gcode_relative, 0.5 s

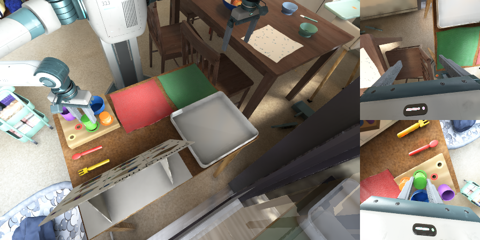R 507 -333 92, 1 0 -100, -57 -82 0, 41. L 512 417 209, 0 0 -100, 0 -100 0, 128. Base. Camera 1026 -227 750, -43 30 -85, 51 86 5

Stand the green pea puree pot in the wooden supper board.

T1 G91 G1 X-0.4 Y0.2 Z-11.4 A0.0 B0.0 C0.0 S32.5
